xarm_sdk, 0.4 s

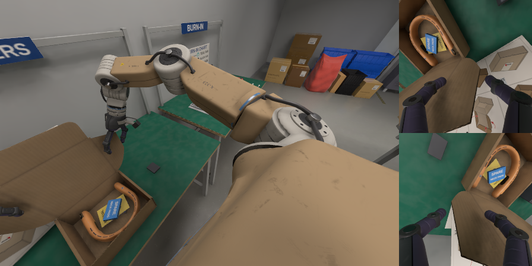R 559 -192 217, 11 36 -93, -46 85 27, 68, tips 0 -42 146, 0 42 146. L 560 140 217, 11 -36 -93, 46 85 -27, 68, tips 0 43 146, 0 -42 147. Base. Head -57 42. Camera 66 -70 631, 40 -62 -68, -83 -55 0
right.set_servo_cartesian([559.2, -192.0, 217.2, 163.7, 14.9, -155.9])
right.set_gripper_position(456)
right.move_thumb(0.0, -42.4, 146.1)
right.move_index(0.0, 41.8, 146.4)
left.set_servo_cartesian([559.7, 139.7, 217.2, -163.7, 14.7, 155.7])
left.set_gripper_position(461)
left.move_thumb(0.0, 42.8, 146.3)
left.move_index(0.0, -42.1, 146.9)
base.move(0.0, 0.0, 0.0)
head.move(-56.6, 42.4)

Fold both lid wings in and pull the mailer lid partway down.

right.set_servo_cartesian([551.9, -168.5, 216.4, 159.2, 11.2, -179.2])
right.set_gripper_position(402)
right.move_thumb(0.0, -37.4, 146.1)
right.move_index(0.0, 34.6, 146.4)
left.set_servo_cartesian([552.5, 117.0, 216.4, -159.2, 10.9, 179.1])
left.set_gripper_position(405)
left.move_thumb(0.0, 37.7, 146.2)
left.move_index(0.0, -35.9, 146.7)
base.move(0.0, 0.1, 0.0)
